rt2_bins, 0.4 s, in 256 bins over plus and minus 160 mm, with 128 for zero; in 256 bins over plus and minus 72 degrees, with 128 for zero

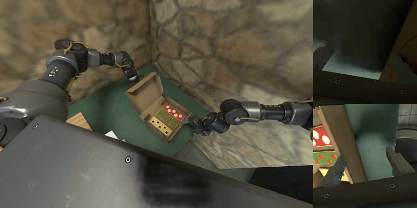R 397 -112 60, 15 32 -93, -39 -85 -36, 79. L 534 261 57, -17 -35 -92, -38 -84 39, 110. Base. Head 17 57. Camera 115 21 683, 52 16 -84, 29 -96 0

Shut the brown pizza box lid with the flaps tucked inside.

0 129 128 127 128 128 128 71 119 109 137 135 124 128 0 128 128 128 128 128
